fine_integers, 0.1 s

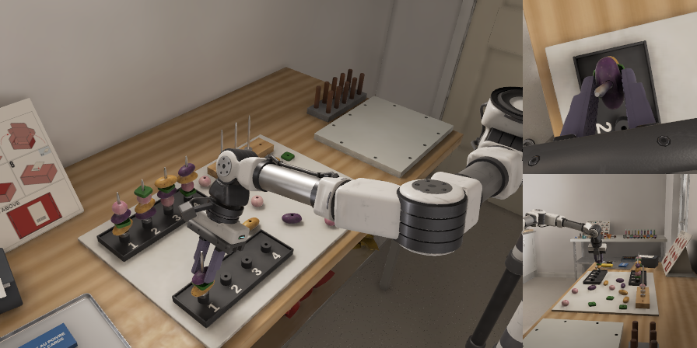R 693 371 920, 9 42 -90, 98 -21 0, 24. Base. Camera 304 924 1643, 36 -73 -58, -88 -47 5
69269,37077,92030,-21939,-17757,-4888,2428,0,0,0

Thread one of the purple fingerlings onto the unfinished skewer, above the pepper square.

69279,37081,92032,-21937,-17758,-4878,3829,5,14,0
